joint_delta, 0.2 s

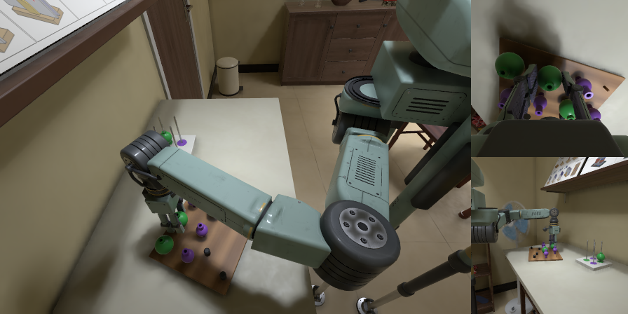R joints -86 98 85 101 81 94 154, 643 287 53, 0 0 -100, 17 -98 0, 44. Torso joints 600. Base. Camera 392 511 583, 22 -65 -72, -96 -28 -4

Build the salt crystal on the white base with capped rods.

R506520478490477519499496 B500500500
